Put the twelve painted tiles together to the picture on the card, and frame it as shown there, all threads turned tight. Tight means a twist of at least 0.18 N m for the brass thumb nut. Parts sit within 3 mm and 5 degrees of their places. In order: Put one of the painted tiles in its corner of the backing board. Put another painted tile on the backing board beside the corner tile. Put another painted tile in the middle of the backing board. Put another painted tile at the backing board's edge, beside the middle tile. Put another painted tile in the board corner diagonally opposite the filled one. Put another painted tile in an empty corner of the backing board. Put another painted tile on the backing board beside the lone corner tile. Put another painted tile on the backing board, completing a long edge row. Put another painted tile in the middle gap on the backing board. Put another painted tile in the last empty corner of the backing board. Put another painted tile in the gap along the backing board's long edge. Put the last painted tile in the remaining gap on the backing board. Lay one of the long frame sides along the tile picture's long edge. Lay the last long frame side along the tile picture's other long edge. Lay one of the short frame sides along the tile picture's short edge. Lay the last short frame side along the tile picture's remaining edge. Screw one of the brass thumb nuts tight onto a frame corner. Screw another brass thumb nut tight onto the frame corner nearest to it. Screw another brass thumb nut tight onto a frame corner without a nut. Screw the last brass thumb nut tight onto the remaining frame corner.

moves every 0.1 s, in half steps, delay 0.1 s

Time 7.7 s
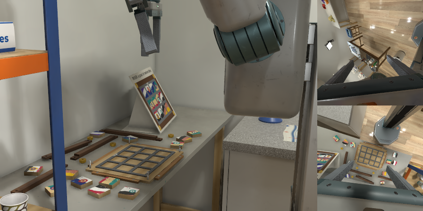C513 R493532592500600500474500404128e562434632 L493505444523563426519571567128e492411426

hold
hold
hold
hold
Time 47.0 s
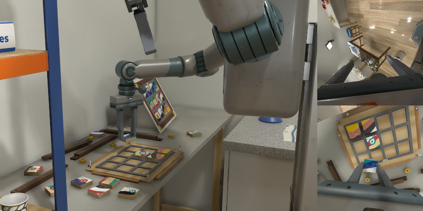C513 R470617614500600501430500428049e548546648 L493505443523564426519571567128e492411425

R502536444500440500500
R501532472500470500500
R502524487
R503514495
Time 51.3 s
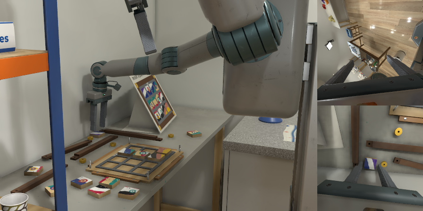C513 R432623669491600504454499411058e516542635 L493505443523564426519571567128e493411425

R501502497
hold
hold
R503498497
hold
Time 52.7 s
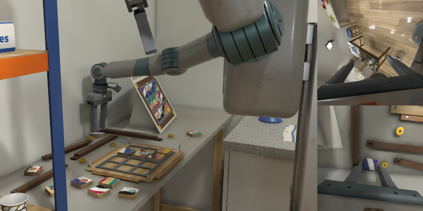C513 R432626669491599505454500411058e516542635 L493505443523564426519571567128e493411425

R499526498
R499516496
R501508497500500500460
R501500497501500502460
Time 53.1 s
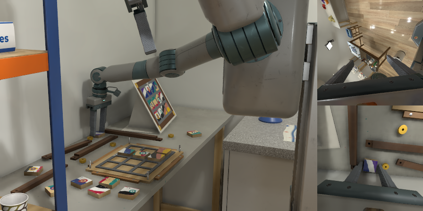C513 R431630669491599504454500411058e514544632 L493505443523564426519571567128e493411425

R503498497501500502460
R503498497500500500490
R503494497500500500490
R505476496500500500490
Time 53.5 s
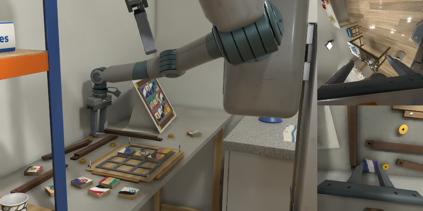C513 R431630669491599504455500411049e514544632 L493505443523564426519571567128e493411425

R508454491500502500500
R516430467500514500500e538478538
R525418437499528498500
R535432398497544499500
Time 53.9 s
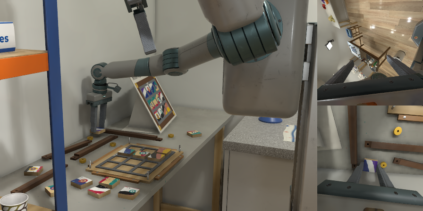C513 R432623667491599505451500413049e518543635 L493505443523564426519571567128e493411425

R540456368495558497500
R545478350495568497500
R545490344495572497500
R546496341497574497500
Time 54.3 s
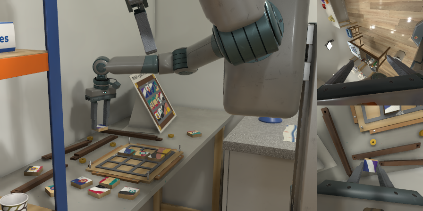C513 R438616648493600507427499432049e527543641 L493505443523564426519571567128e493411425

R545498339497574497500e499534484
R545498337497574497500
R545496337499574498500
R545498337499574498500
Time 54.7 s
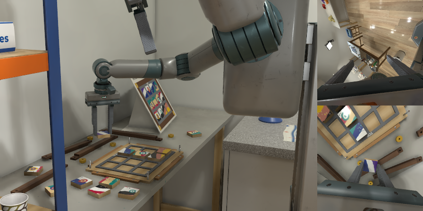C513 R445616623497600508406500466049e529548640 L493505443523564426519571567128e492411425

R543498340501576497500
R545500337501576497500e463554445
R542498342502574499500e455538448
R541508351502568499500e457534447
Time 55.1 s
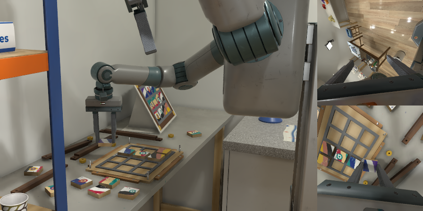C513 R451616598501600509400500507049e526557633 L493505443523564426519571567128e492411425

R537518370502560499500e462538443
R527530404502544499500
R518536441502528499500
R511532471
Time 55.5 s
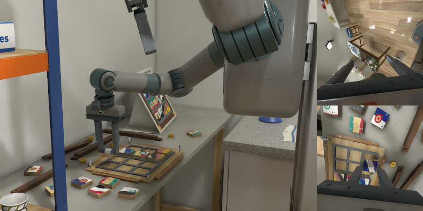C513 R456620579504599510407500537049e520563625 L493505443523564426519571567128e492411426

R506524487
R503514495
hold
hold
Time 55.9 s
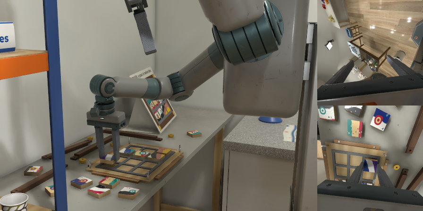C513 R457624576505599510408500540049e520566622 L493505443523564426519571567128e492411426

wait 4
R503500501
hold
hold
hold
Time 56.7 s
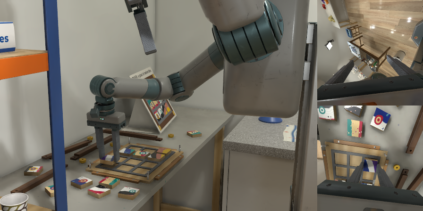C513 R457624577505599510408500540049e520566622 L493505443523564426519571567128e492411426

hold
R502502499
R503508501
R503514501
R502516499
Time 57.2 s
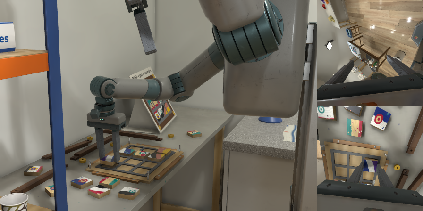C513 R457625577505599510408500540049e521566622 L493505443523564426519571567128e492411426

R502516499
R501512497
R502508499
R502504499
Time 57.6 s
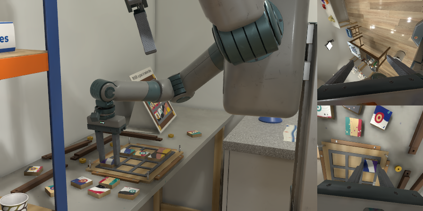C513 R457627577505599510408500540049e521567622 L493505443523564426519571567128e492411426

hold
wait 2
R502502499500502500510
R502502499500502500503
R502486499
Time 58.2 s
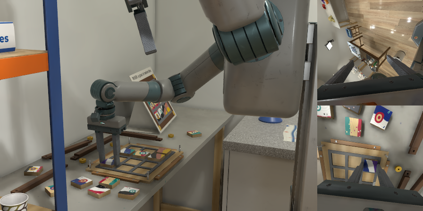C513 R457628577504599510408500540059e522567622 L493505443523564426519571567128e492411426

R501460497
R489442480500488500500
R466440448497470499500e442474477
R442454414493450498500e416472452
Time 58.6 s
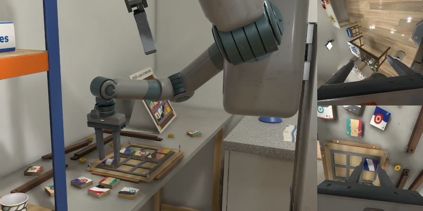C513 R457624576504599509408500540052e520566622 L493505443523564426519571567128e492411426

R424472386492434496500
R413486373491426497512
R409492368491422499500
R409494366490422501500
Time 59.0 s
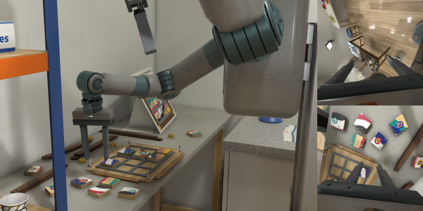C513 R446619561504600507400503510064e507562613 L493505443523564426519571567128e492411425

R409496366491422503500
R413500371491424503500e418466393
R418506380492430503500e427466396
R433516402495442504500
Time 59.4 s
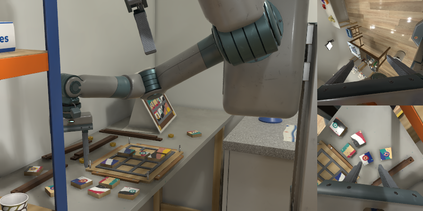C513 R431619540502600503406503467064e492559596 L493505443523564426519571567128e493411425

R454524433497460503500
R475528462497478503500
R490524484
R499518496499496503500
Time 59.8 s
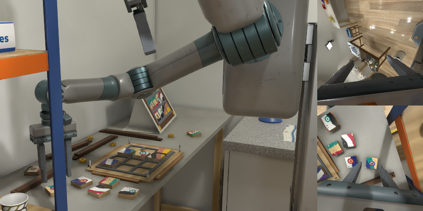C513 R423621528501600501417501445064e485556584 L493505442523564426519571568128e493411425

hold
hold
hold
R502500499
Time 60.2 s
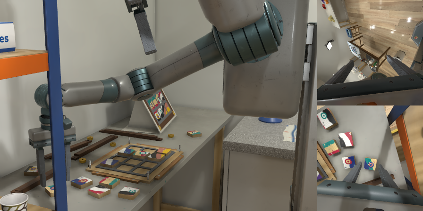C513 R422624527500600500418500442064e485557583 L493505443523564426519571568128e493411425

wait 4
R503498501
hold
hold
R503512501
R501524502
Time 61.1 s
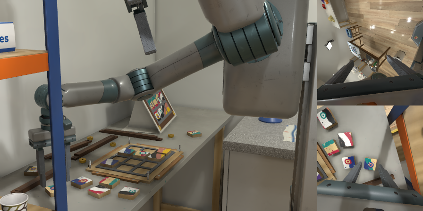C513 R422625527500600500418500442064e486557583 L493505443523564426519571568128e493411425

R503532501
R502528499
R502520499
R502510499500500500460
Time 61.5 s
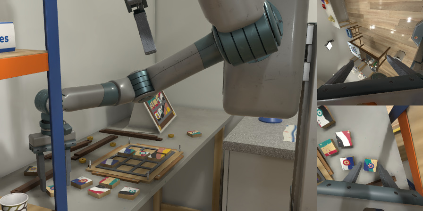C513 R422629527500600500418500442064e486559582 L493505443523564426519571568128e493411425

R503502501500502500460
R503498501500502500460
R503498501500500500490
R503496501500500500490
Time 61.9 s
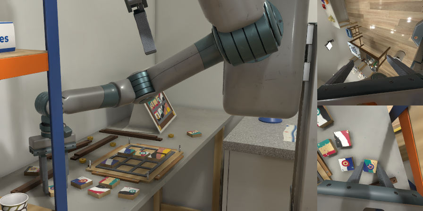C513 R422630527500600500418500443049e487559582 L493505443523564426519571568128e493411425

R503478501500500500490
R504454505500498500500
R515430527500484500500
R532420552500466500500e508462573
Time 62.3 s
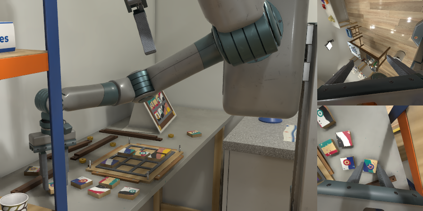C513 R422626527500600500418500442049e486558583 L493505443523564426519571568128e493411425

R554434587500444500500e527464607
R570458614499426498500e547468628
R580480631499416498500e564476635
R586492638499412498500e575474635
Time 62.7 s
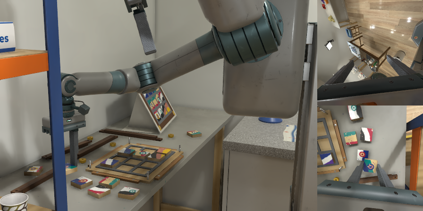C513 R429617541499600500440500420049e490553597 L493505443523564426519571568128e493411425

R587496640501410497500
R586498638501410497500
R586498638501408497500
R586498638499408498500
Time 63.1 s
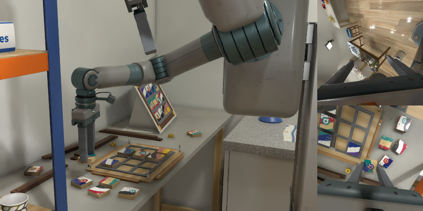C513 R442616563499600500485500401049e502549619 L493505443523564426519571568128e492411425

R586498638499410498500
R584498638499410498500
R584498638502410499500
R584498637500410500500e611448581
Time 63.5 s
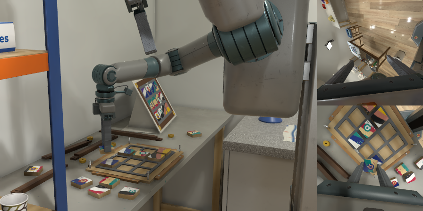C513 R454616582500600500528500404049e519543636 L493505443523564426519571567128e492411425

R585498636500410500500
R583498635500410500500
R580506625502416499500
R568518610502426499500
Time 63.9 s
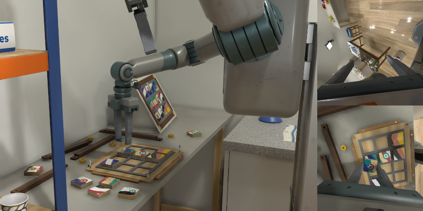C513 R468617607500600499574500433049e538535649 L493505443523564426519571567128e492411425

R550528580502446499500
R531536549502466499500
R516532522
R507524508
